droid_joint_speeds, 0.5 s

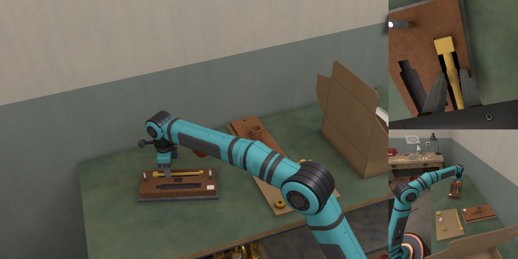R joints -19 27 68 0 84 143, 883 278 55, 0 0 -100, 82 -57 0, 22. Base. Camera -183 754 1138, 69 -39 -61, -55 -83 -8

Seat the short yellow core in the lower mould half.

[0.10, -0.15, 0.00, 0.01, 0.16, -0.17, 0.68, 0.000, 0.000, 0.000]
